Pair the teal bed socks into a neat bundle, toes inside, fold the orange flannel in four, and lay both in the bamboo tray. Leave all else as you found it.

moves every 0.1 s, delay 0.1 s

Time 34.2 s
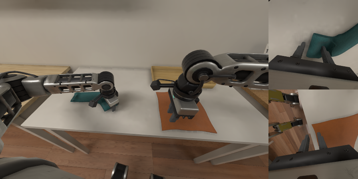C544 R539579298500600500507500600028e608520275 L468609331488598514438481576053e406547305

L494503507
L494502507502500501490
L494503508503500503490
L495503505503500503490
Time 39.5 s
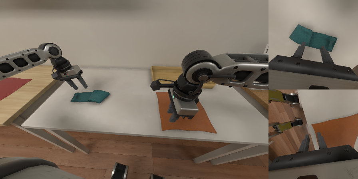C544 R539579298500600500507500600028e608520275 L423586349513599501401513499052e384535284

L457516501
L466513502500500499500
L481507501
L493503500
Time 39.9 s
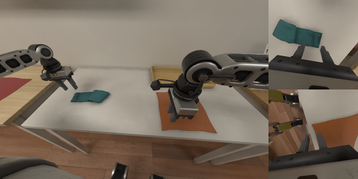C544 R539579298500600500507500600028e608520275 L407591350512599500401512499052e383535280

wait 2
L500500500
hold
L500503500
L502518501500499500500
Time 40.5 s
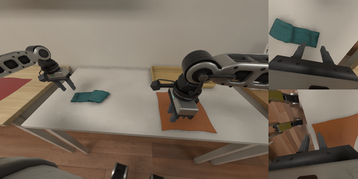C544 R539579298500600500507500600028e608521275 L406592350512599500401512499052e383535280

L504533501
L503535501500499500500
L502529501
L501522500
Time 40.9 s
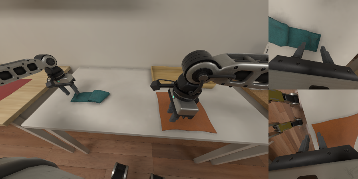C544 R539579298500600500507500600028e608520275 L407603350512599500401512498052e383537281

L501517500500500500494
L503509500e501499502
L506503500500500500485
L509503500500500498500
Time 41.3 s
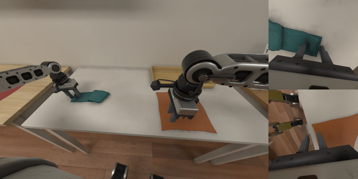C544 R539579298500600500507500600028e608521275 L408610351512599500401512498033e384538283

L511502500500500497490
L512503500500500496490
L510503501500500495490
L508503500500501496490
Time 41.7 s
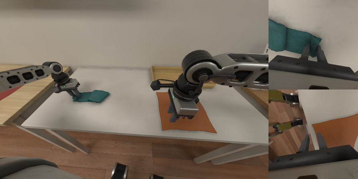C544 R539579298500600500507500600028e608520275 L410610351514599500401514497023e384538283

L505501500500501499493
L509492500500500501493
L512481500500500504500
L513474501500500505500
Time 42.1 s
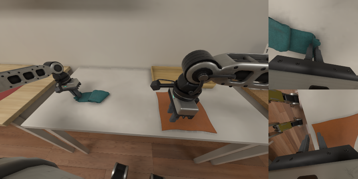C544 R539579298500600500507500600028e608520275 L414609350516599500401516498007e385538283

L513475501500500505500
L508485500500500504500
hold
L500499500
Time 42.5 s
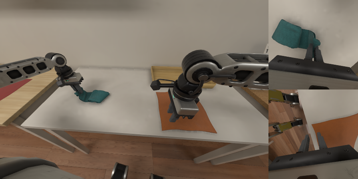C544 R539579298500600500507500600028e608520275 L418599351509600501400509498007e385537284

hold
L503498500499500501500
L515491500499500508500
L529482501500500515500
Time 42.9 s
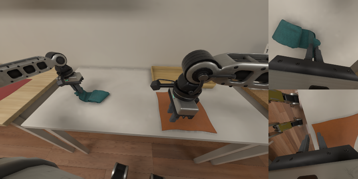C544 R539579298500600500507500600028e608520275 L419599351508600500400508498007e386537285

L535481501500500518500
L534485501499500518500
L531491501499500517500e529501532
L530497501500500515500
